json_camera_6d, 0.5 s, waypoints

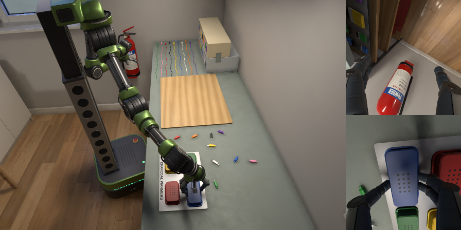R 94 331 1002, 4 75 66, -100 6 0, 50, tips 0 -33 144, 12 35 146, -12 35 146. L -376 -427 1932, 23 35 91, -87 49 3, 126, tips 0 75 145, 12 -74 147, -12 -74 147. Base. Camera 1813, -6 -74 -67
{"right": {"position": [0.094, 0.331, 1.002], "rotation": [0.041, 0.655, -0.755, -0.998, 0.058, -0.004], "gripper": 0.050, "thumb": [0.000, -0.033, 0.144], "index": [0.012, 0.035, 0.146], "middle": [-0.012, 0.035, 0.146]}, "left": {"position": [-0.376, -0.427, 1.932], "rotation": [0.432, 0.801, -0.415, -0.873, 0.486, 0.030], "gripper": 0.126, "thumb": [0.000, 0.075, 0.145], "index": [0.012, -0.074, 0.147], "middle": [-0.012, -0.074, 0.147]}, "base": [0.000, 0.000, 0.000]}

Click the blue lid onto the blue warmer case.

{"right": {"position": [0.093, 0.332, 1.003], "rotation": [0.042, 0.658, -0.752, -0.998, 0.058, -0.005], "gripper": 0.057, "thumb": [0.000, -0.037, 0.144], "index": [0.012, 0.039, 0.146], "middle": [-0.012, 0.039, 0.146]}, "left": {"position": [-0.376, -0.427, 1.931], "rotation": [0.431, 0.802, -0.414, -0.874, 0.486, 0.030], "gripper": 0.126, "thumb": [0.000, 0.075, 0.145], "index": [0.012, -0.074, 0.147], "middle": [-0.012, -0.074, 0.147]}, "base": [0.000, 0.000, 0.000]}
